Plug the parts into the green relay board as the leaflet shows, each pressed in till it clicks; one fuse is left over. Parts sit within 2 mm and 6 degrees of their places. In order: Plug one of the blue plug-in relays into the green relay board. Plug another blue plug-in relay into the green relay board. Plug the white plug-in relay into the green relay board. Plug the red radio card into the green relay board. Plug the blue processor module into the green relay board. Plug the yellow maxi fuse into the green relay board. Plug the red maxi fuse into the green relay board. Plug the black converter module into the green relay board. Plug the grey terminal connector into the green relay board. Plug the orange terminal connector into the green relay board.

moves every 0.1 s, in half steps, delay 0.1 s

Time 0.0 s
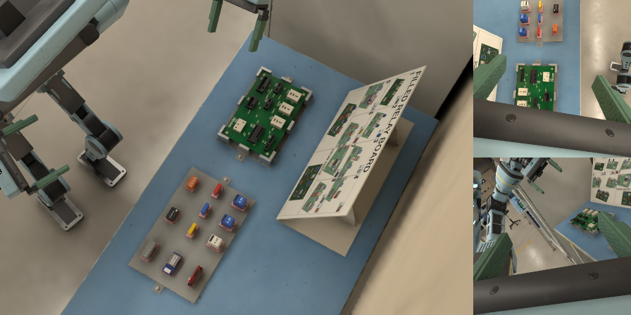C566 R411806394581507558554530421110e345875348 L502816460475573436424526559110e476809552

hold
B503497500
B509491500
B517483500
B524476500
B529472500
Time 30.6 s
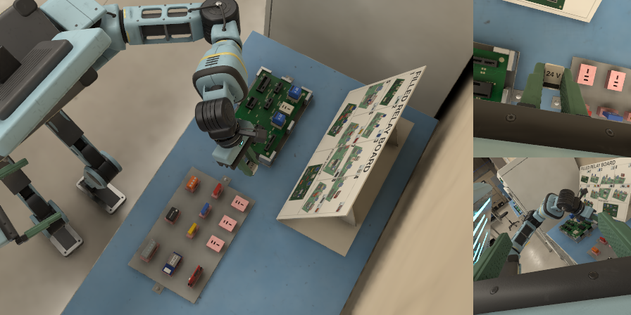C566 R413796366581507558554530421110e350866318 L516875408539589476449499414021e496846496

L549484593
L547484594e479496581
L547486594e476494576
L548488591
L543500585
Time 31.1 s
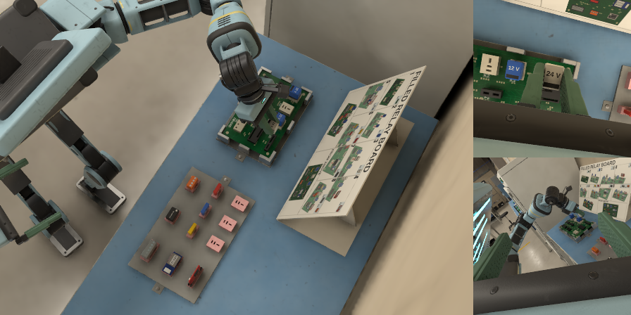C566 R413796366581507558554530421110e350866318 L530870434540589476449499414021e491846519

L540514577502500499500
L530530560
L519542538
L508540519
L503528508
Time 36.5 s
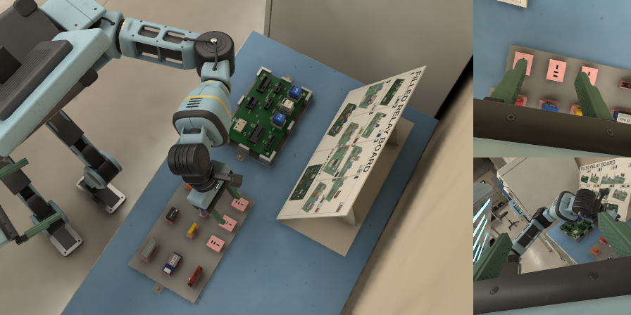C566 R413796366581507558554530421110e350866318 L500875377539589477449500414062e492843464

L451502407e455486409
L453502410
L455502416
L461504425
L468506437
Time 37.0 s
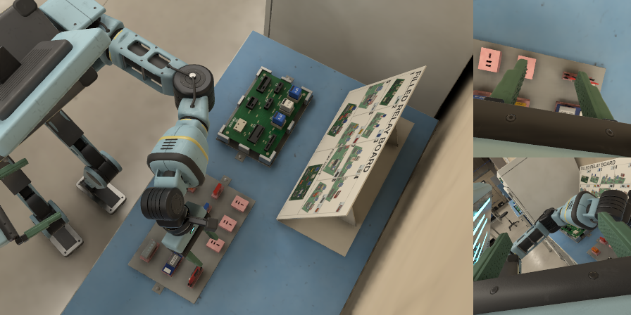C566 R413796366581507558554530421110e350866318 L486876352539589477450499414062e479841440

L478510459
L489512478
L497508492
hold
L500500500
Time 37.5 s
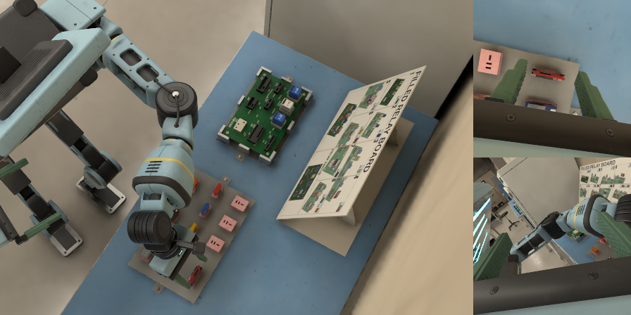C566 R413796366581507558554530421110e350866318 L481878342539589476450499414062e471842430

hold
L500502500500500500496
L498510501499500498500
L497520502497500495500
L498530504497500495500
L500534503
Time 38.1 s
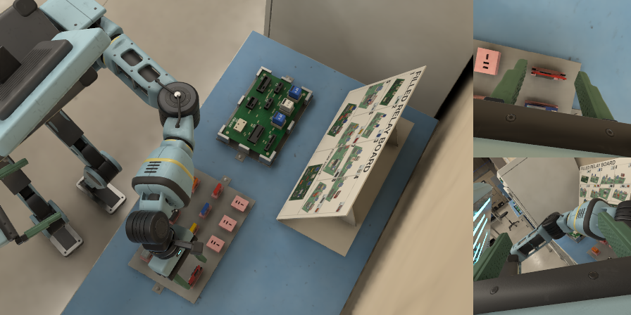C566 R413796366581507558554530421110e350866318 L481882342541588475450499414062e472843431

L500528500
L500520500
hold
L500502500
L500500500499500498478
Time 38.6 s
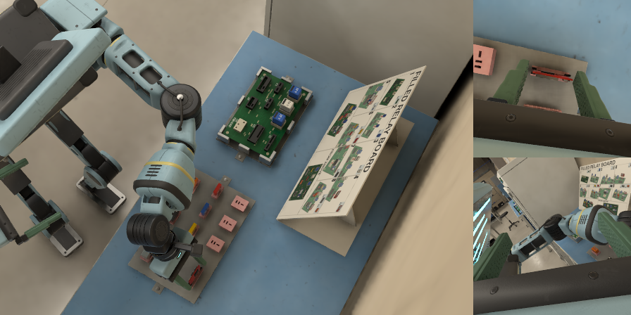C566 R413796366581507558554530421110e350866318 L481887343541587475450499414058e473847432

hold
L500500500
hold
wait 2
L500486500
L501472502
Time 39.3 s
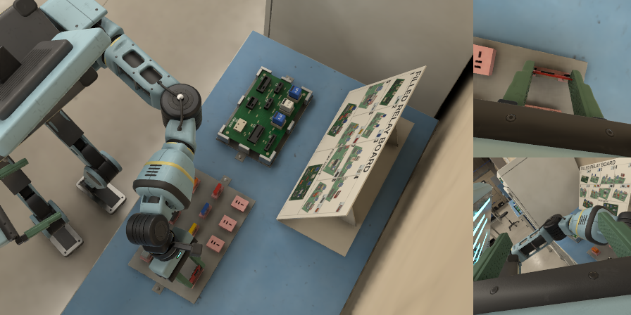C566 R413796366581507558554530421110e350866318 L481887343542587474450499414045e473847432

L508466514
L518470532
L533476560501500502500
L545484584
L552492593501500502500
